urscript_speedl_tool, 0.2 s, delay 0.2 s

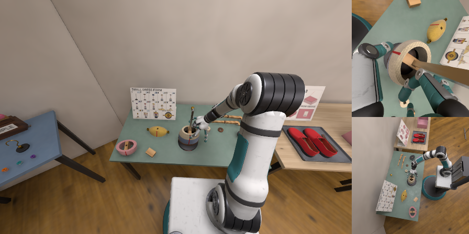R 127 710 492, -50 86 7, 31 10 95, 155, tips 0 -69 146, -19 6 97, 41 56 147, -69 95 129, -112 -36 129. Base. Camera 897, 0 76 66, 100 0 0

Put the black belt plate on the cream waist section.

speedl(in_tool([-0.172, 0.069, -0.073, 0.11, -0.27, -1.08]), a=5)
rq_move(5)
set_thumb([0.000, 0.000, 0.000])
set_index([0.000, -0.003, -0.005])
set_middle([0.000, 0.000, 0.000])
set_ring([0.000, 0.000, 0.000])
set_little([0.000, 0.000, 0.000])
set_base([0.000, 0.000, 0.00])
